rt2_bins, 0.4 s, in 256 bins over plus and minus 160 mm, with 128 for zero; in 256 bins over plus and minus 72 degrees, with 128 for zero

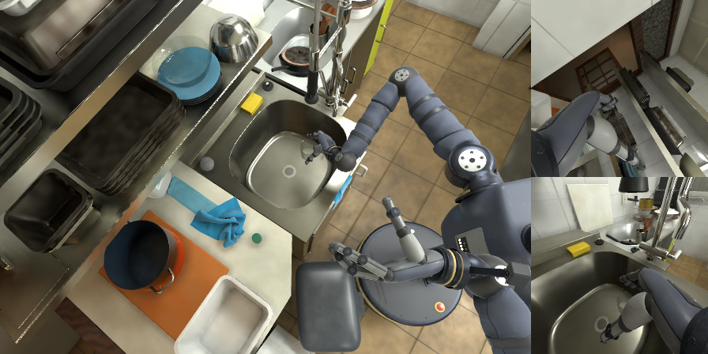R 439 -511 901, 56 -20 -80, -32 -95 2, 96, tips 15 -11 123, 21 104 125, 4 105 126, -12 106 121, -27 100 104. L 468 -72 1499, 48 -86 17, -87 -50 -4, 96, tips 15 12 123, 21 -106 124, 4 -106 125, -13 -107 122, -28 -104 102. Camera 597 14 2018, 3 -37 -93, -98 18 -10

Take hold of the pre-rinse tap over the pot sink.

0 122 144 168 128 134 157 0 128 128 128 128 128 128 128 128 128 128 128 128 128 128 128 128 128 128 128 128 128 0 128 128 128 128 128 128 128 128 128 128 128 128 128 128 128
